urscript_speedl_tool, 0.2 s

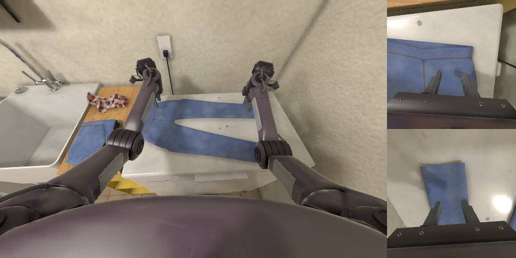R 292 526 509, 0 100 0, -13 0 -99, 44. L -205 526 533, 0 100 -1, 13 1 99, 44. Base. Head 0 56. Camera 1439, 0 83 55, 100 0 0

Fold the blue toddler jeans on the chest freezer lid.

speedl(in_tool([-0.002, -0.120, 0.024, 0.02, -0.01, 0.04]), a=5) # right
rq_move(153) # right
speedl(in_tool([0.002, 0.124, 0.030, 0.00, 0.00, 0.00]), a=5) # left
rq_move(154) # left
set_base([0.000, 0.000, 0.00])
set_head([0.00, 0.00])
